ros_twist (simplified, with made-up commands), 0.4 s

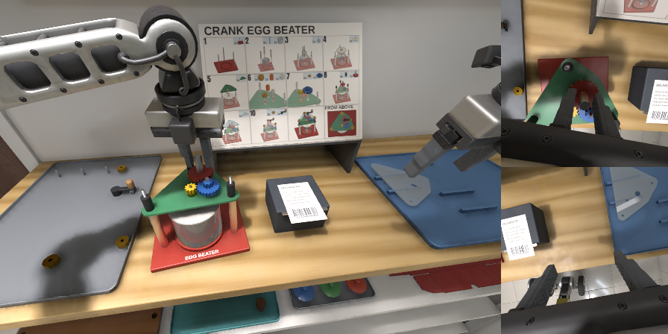R 393 -311 215, 31 4 -95, 14 -99 0, 85. L 466 91 181, 17 0 -99, -4 -100 0, 26. Base. Camera 127 -2 418, 80 -2 -60, -2 -100 0

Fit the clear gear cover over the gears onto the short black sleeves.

right_twist: {linear: {x: 0.134, y: -0.119, z: -0.107}, angular: {x: -0.02, y: 0.27, z: -0.28}}
right_gripper: {position: 0.110}
left_twist: {linear: {x: -0.018, y: 0.042, z: 0.111}, angular: {x: 0.00, y: -0.03, z: -0.03}}
left_gripper: {position: 0.026}
cmd_vel: {linear: {x: 0.000, y: 0.000}, angular: {z: 0.000}}
